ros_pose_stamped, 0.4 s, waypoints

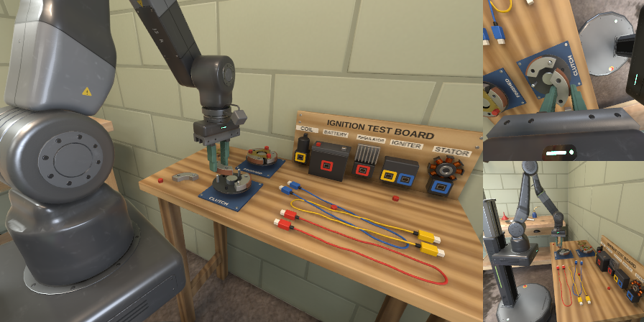R 379 23 94, 0 0 -100, -100 4 0, 27. Camera 39 -382 354, 66 62 -43, 69 -72 1
pose: {position: {x: 0.3790, y: 0.0233, z: 0.0944}, orientation: {x: -0.692, y: 0.721, z: 0.001, w: 0.002}}
gripper: {position: 0.0268}

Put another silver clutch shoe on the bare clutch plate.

pose: {position: {x: 0.3741, y: 0.0166, z: 0.0818}, orientation: {x: -0.641, y: 0.767, z: -0.001, w: -0.002}}
gripper: {position: 0.0001}
